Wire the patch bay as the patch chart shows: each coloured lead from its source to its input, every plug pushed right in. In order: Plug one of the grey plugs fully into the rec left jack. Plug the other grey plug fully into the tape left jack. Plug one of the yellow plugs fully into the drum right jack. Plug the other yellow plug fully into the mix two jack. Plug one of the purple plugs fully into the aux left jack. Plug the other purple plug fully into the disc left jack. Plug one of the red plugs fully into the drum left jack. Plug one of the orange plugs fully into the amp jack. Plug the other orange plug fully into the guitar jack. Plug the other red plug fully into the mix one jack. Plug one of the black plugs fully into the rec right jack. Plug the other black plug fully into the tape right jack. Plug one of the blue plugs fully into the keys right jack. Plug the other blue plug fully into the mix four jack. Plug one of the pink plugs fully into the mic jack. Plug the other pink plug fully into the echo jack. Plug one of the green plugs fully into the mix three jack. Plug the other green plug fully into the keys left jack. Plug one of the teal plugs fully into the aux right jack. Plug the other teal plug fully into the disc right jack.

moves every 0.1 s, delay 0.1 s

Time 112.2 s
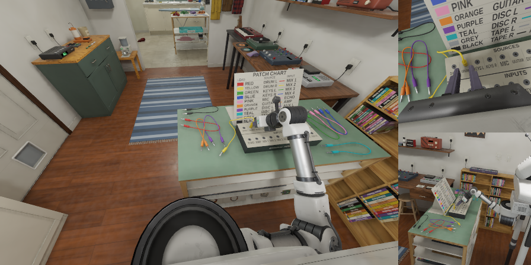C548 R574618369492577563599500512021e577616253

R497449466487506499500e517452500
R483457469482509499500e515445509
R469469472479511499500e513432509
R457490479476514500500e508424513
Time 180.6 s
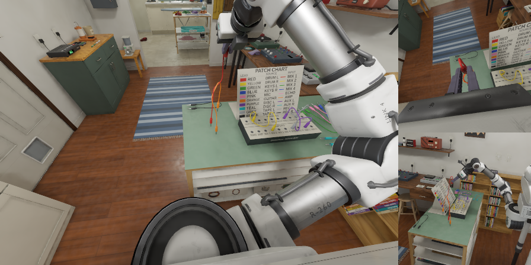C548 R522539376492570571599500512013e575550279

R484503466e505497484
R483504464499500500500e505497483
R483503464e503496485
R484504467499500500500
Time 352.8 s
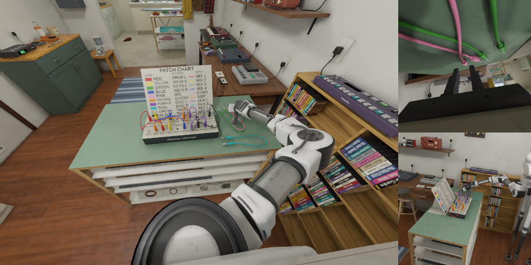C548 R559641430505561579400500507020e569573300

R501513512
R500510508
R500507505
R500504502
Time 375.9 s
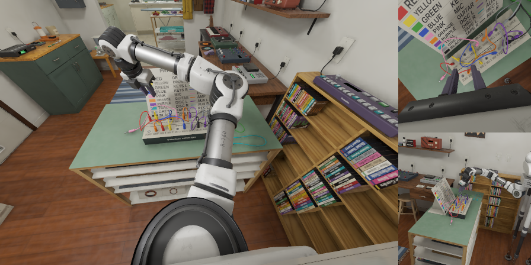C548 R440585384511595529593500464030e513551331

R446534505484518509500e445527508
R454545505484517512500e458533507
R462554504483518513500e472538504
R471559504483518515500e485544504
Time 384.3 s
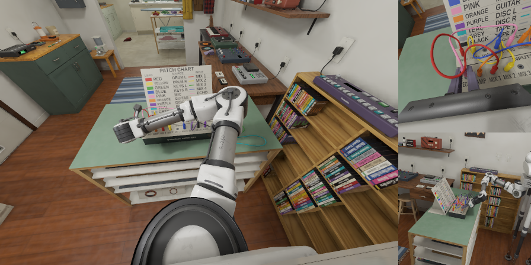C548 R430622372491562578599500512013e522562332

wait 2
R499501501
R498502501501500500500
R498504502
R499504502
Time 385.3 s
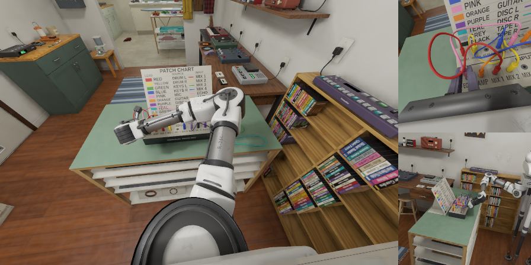C548 R430624373491561579599500512013e521563332

R500503502
R500505500
R500507500
R500509500
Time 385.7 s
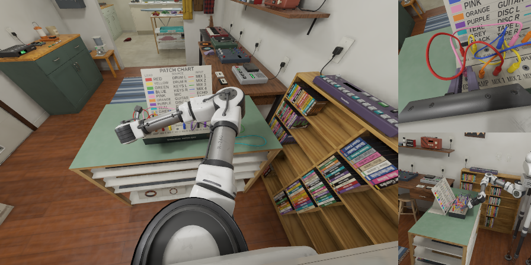C548 R429624374491560579599500512013e521563333

R500512500
R500514500
R500517500
R500519501
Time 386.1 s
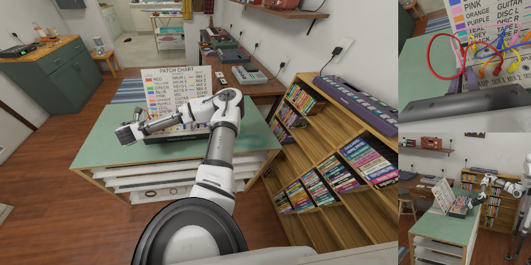C548 R429625375491559581599500512013e520564333

R500511503
R500507501
R500509501500500500500
R500511501
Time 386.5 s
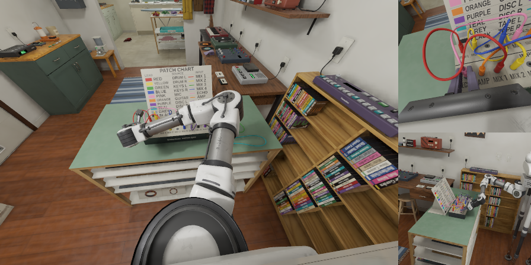C548 R429629374491560579599500512013e520567334

R501512502
R501513502e499503501
R501512501
R500511501
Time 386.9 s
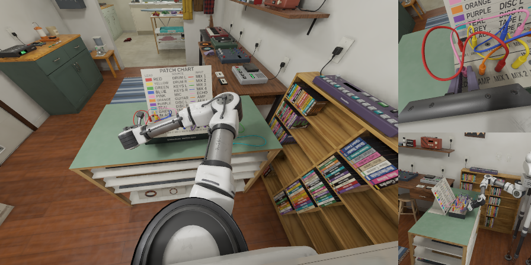C548 R429631374490560580599500512013e520568334

hold
hold
hold
hold
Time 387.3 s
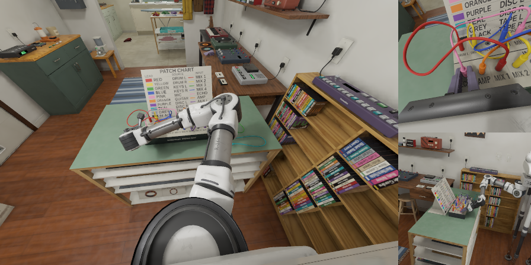C548 R429633374491559580599500512013e519569334

hold
hold
hold
R501504501499500500500
R501501500500500500510
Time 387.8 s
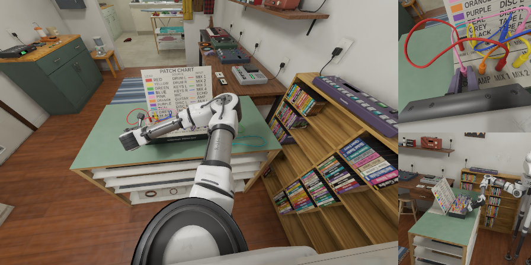C548 R429633374491559580599500512013e519569334

R501500500500500500508
hold
hold
hold
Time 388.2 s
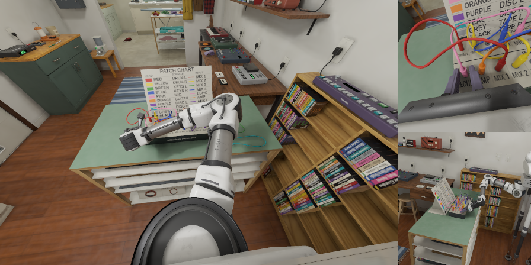C548 R430633374491559580599500512023e520569334

R500496496
R501491491
R503482481e501486497
R505473472499501500509
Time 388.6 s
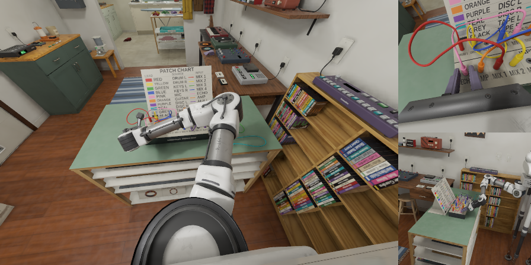C548 R430628370490559580599500512021e521566333

R508461469496504499500
R514454473493508499500e506475493
R523451484488514499500e510474491
R531451496483519500500e515478489
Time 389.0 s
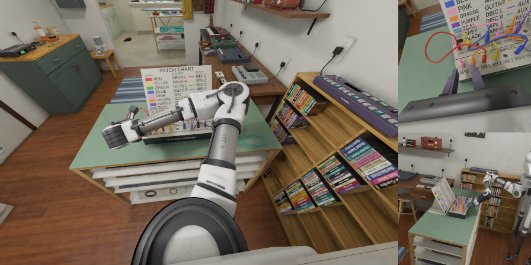C548 R436610359499567574600500501030e524556330

R538455506481522501500e520485488
R544461512481523503500e523491487
R549468516481524504500e526496487
R552474519481524506500e527489483
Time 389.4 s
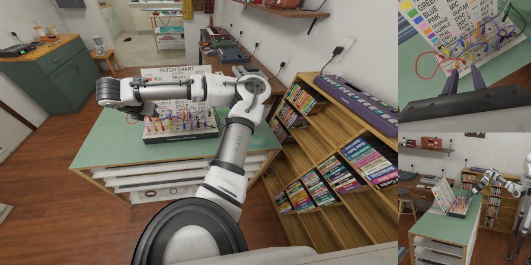C548 R451594362515583554596501473030e531551326

R554481522482524507500e527487481
R554485523484524509500e524495484
R553489524485524510500e522505488
R552493525486524511500e519501487
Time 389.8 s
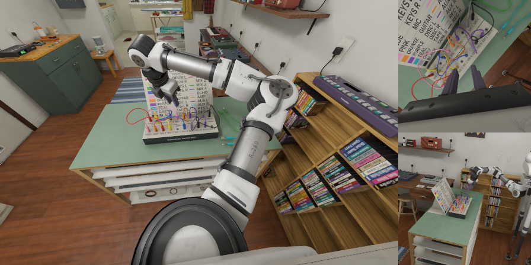C548 R477587372516596521578500438030e544549318

R552496525488525511500e517497486
R551498525489525512500e514502490
R550500526491525513500e513510494
R549503527492525514500e512514495
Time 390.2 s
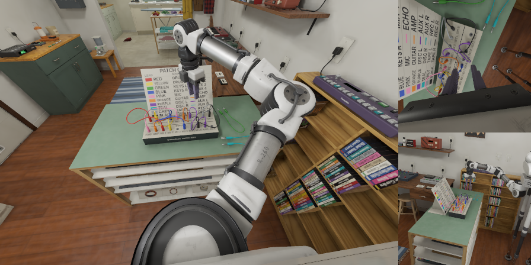C548 R499585383502600501551500414030e550551314

R549505526494525515500
R547507526495525515500
R546510526497525515500
R544514526498526515500
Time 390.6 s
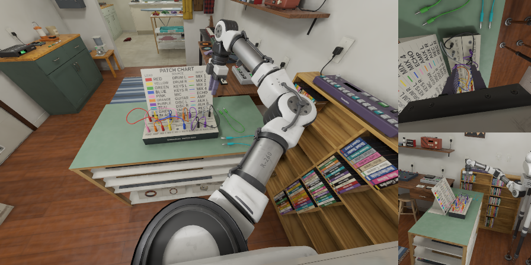C548 R517588392482598496521500402030e553556313

R542518526500526515500e509518497
R539521525501526515500e510518495
R536524524503526514500
R533527524504526514500
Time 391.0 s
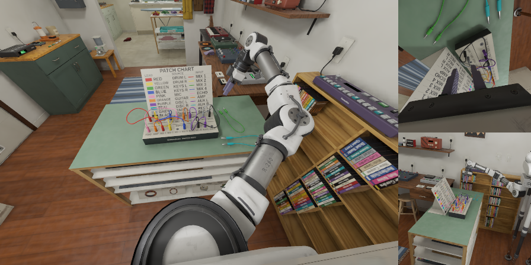C548 R534596403460592507483500402030e557564312

R528531523505526513500
R525534521506526513500
R520536518508527512500
R517537517509527511500
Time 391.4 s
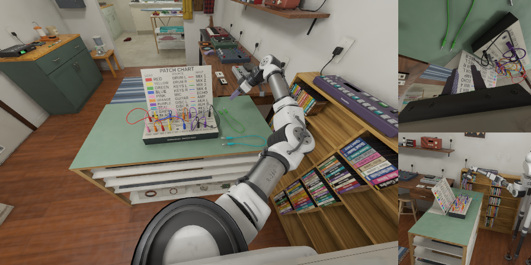C548 R548611412450580534443500418030e565581305

R512537515510527511500
R509537513511526510500
R506538510511523508500
R503538507510519505500
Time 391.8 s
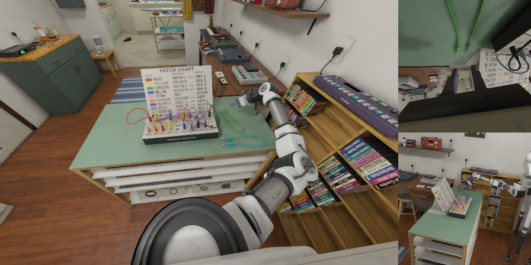C548 R552625417457568559419500441030e570595295

R501532504507513503500e502526483
R500523502504507502500
R500512501
hold
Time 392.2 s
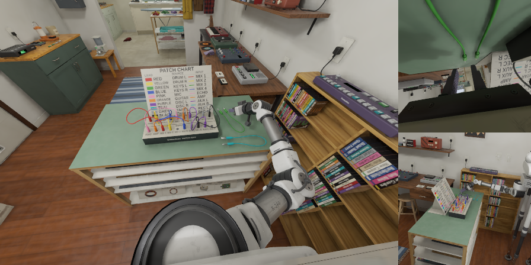C548 R553637419465560572410500455030e571607287

R500500500500500500500
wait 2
R498503503500501500500
R495506507500503500500
R491511513500505500500
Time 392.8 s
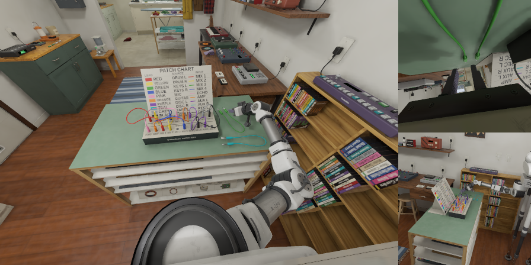C548 R553638419465560572410500456030e571608288

R489513518500507500500
R490516519500506500500
R491517517500505500500
R494515512e492502511
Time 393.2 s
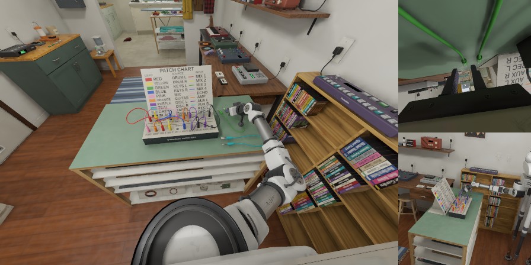C548 R548644427471560575407500464030e566609294

R496511508e495500508
R499507505
R499504503
hold
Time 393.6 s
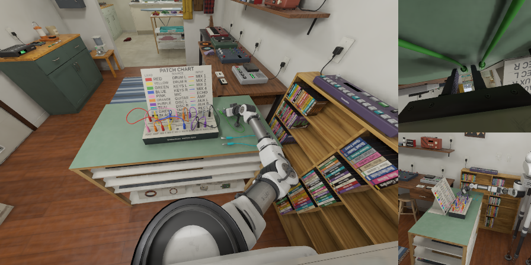C548 R547648430473560575406500466030e564609296

hold
hold
R499502500500500500470
hold
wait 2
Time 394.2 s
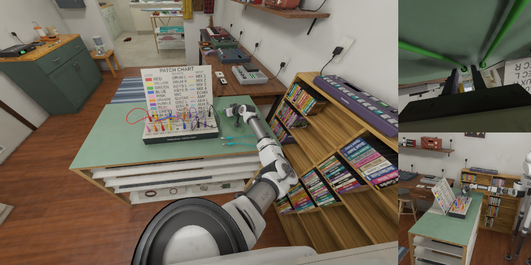C548 R547648430473560575406500466030e564610296

hold
hold
R499502501
hold
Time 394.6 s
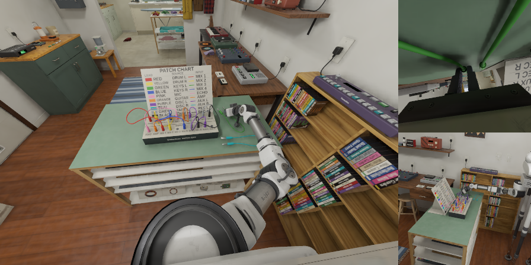C548 R547648430473560575406500466013e564610296

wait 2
R499497500
R499490499
R501476497
R503464494
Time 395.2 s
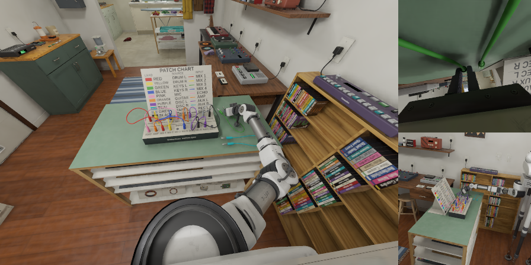C548 R546646430473560575406500466013e565609296

R505452489501496496500e515474492
R504446485501491492500
R505441482502488489500
R503441482503487488500e513469490
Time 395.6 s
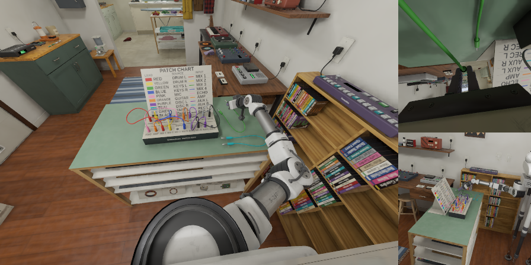C548 R548628426472561574408506461013e570600293

R504440482504485486500e511467493
R503440482504484485500e508468495
R502440481503484485500e506468494
R501440482503484484500e504465496
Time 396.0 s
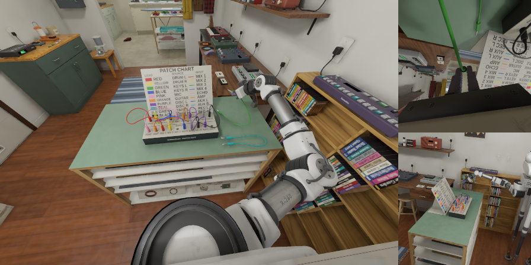C548 R550600417469564571424528442013e575583289

R501440482504483484500e502464497
R501440483504482484500e499466498
R501440483504483484500e497465500
R500441483504483484500e494465502
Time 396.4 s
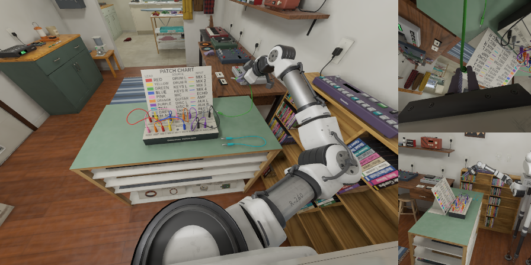C548 R550574410468567567449547428013e575569288

R499439483504484484500e492463502
R499441482504485485500e491464502
R498443484503485486500e488465503
R498448485503486487500e486466506
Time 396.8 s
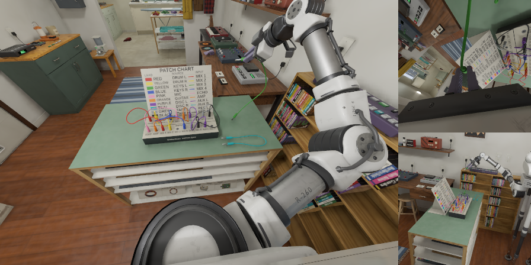C548 R550552403469570564475559423013e573557289

R498461489503488488500e488474504
R499474493503490490500
R501488497502494494500
hold
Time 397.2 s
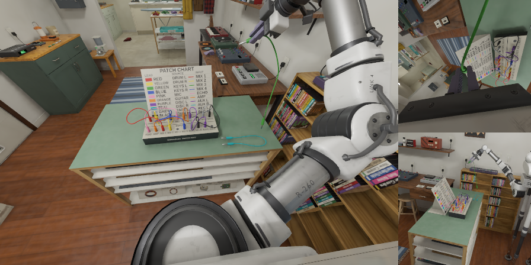C548 R549534398470573561502564423013e568545291

R500500500
hold
hold
hold
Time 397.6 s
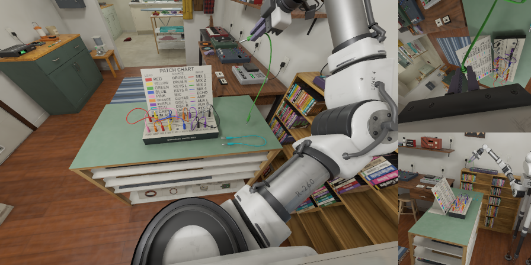C548 R549534398470573561503564424013e568545291

hold
hold
hold
hold
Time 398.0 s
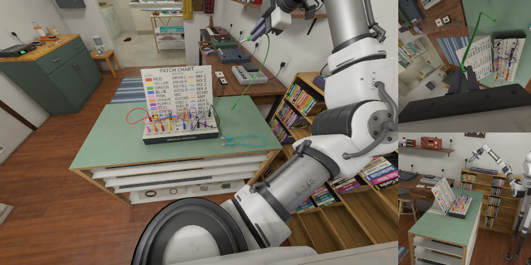C548 R549534398470573561503564424013e568545291

hold
hold
hold
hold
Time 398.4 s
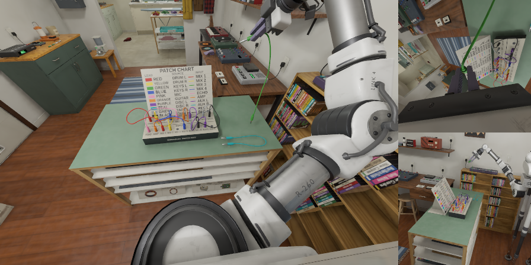C548 R549534398470573561503564424013e568545291

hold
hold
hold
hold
